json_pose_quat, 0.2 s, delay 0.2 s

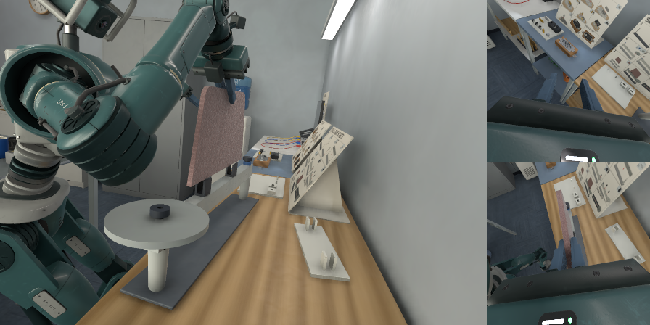R 392 -230 338, 42 57 -71, 81 -59 0, 10. L 443 424 291, 81 13 -57, 16 -99 1, 44. Base. Camera 210 -868 337, 34 91 -22, 94 -33 11
{"right": {"position": [0.392, -0.230, 0.338], "rotation": [0.171, -0.826, -0.418, -0.339], "gripper": 0.010}, "left": {"position": [0.443, 0.424, 0.291], "rotation": [0.035, -0.883, -0.072, -0.462], "gripper": 0.044}, "base": [0.000, 0.000, 0.000]}

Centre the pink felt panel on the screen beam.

{"right": {"position": [0.391, -0.230, 0.329], "rotation": [0.172, -0.825, -0.419, -0.339], "gripper": 0.007}}
